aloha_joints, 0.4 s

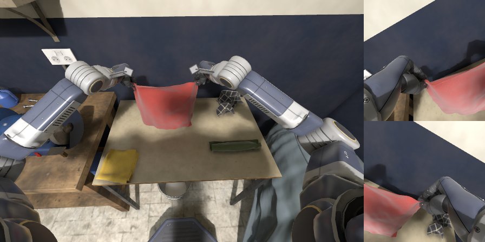R joints 37 74 -70 94 38 -63 56, 634 -101 1135, 33 24 -91, 94 1 34, 0, tips 14 44 124, 24 51 126, 4 51 126, -12 47 122, -28 49 110. L joints 47 73 -71 95 45 -58 48, 633 168 1134, 33 -24 -91, -94 -1 -34, 0, tips 8 -43 123, 18 -49 125, 4 -53 127, -13 -47 121, -28 -49 109. Torso joints 648. Base. Head -3 50. Camera 112 -4 1504, 64 -4 -77, -5 -100 0
[0.829, 1.280, -1.234, 1.658, 0.788, -1.019, 0.838, 0.00, 0.008, -0.043, 0.123, 0.018, -0.049, 0.125, 0.004, -0.053, 0.127, -0.013, -0.047, 0.121, -0.028, -0.049, 0.109, 0.648, 1.285, -1.229, 1.643, 0.664, -1.101, 0.973, 0.00, 0.014, 0.044, 0.124, 0.024, 0.051, 0.126, 0.004, 0.051, 0.126, -0.012, 0.047, 0.122, -0.028, 0.049, 0.110, 0.648, 0.000, 0.000, 0.000, -0.054, 0.872]

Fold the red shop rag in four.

[0.862, 1.254, -1.255, 1.713, 0.773, -1.038, 0.855, 0.00, 0.018, -0.065, 0.115, 0.019, -0.036, 0.120, 0.005, -0.045, 0.123, -0.013, -0.047, 0.121, -0.028, -0.049, 0.109, 0.668, 1.255, -1.245, 1.694, 0.643, -1.133, 1.000, 0.00, 0.018, 0.065, 0.115, 0.020, 0.037, 0.120, 0.005, 0.044, 0.123, -0.012, 0.047, 0.122, -0.028, 0.050, 0.110, 0.647, 0.000, 0.000, 0.000, -0.055, 0.871]
